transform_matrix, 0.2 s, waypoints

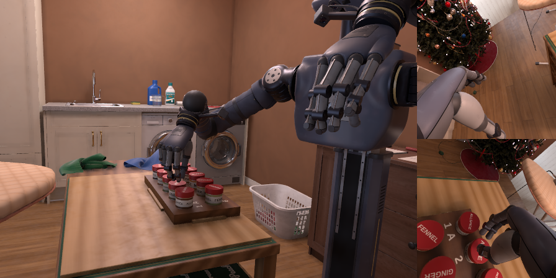R 493 -227 105, -1 0 -100, 92 39 -1, 16, tips 15 32 124, 23 62 126, 6 62 125, -10 40 66, -21 39 59. L 545 224 301, 0 0 -100, -100 0 0, 96, tips 15 12 123, 21 -106 124, 4 -106 125, -13 -107 122, -28 -104 102. Base. Camera 956 428 334, -64 -75 -16, -76 65 4
right matrix: -0.392 0.920 -0.009 0.493 0.920 0.392 0.001 -0.227 0.005 -0.008 -1.000 0.105; gripper: 0.016; thumb: 0.015 0.032 0.124; index: 0.023 0.062 0.126; middle: 0.006 0.062 0.125; ring: -0.010 0.040 0.066; little: -0.021 0.039 0.059
left matrix: 0.001 -1.000 -0.001 0.545 -1.000 -0.001 0.001 0.224 -0.001 0.001 -1.000 0.301; gripper: 0.096; thumb: 0.015 0.012 0.123; index: 0.021 -0.106 0.124; middle: 0.004 -0.106 0.125; ring: -0.013 -0.107 0.122; little: -0.028 -0.104 0.102
base: 0.000 0.000 0.000

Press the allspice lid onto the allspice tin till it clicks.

right matrix: -0.392 0.920 -0.006 0.503 0.920 0.392 0.000 -0.191 0.003 -0.006 -1.000 0.106; gripper: 0.015; ring: -0.010 0.041 0.066
left matrix: 0.001 -1.000 0.000 0.545 -1.000 -0.001 0.000 0.225 0.000 0.000 -1.000 0.302
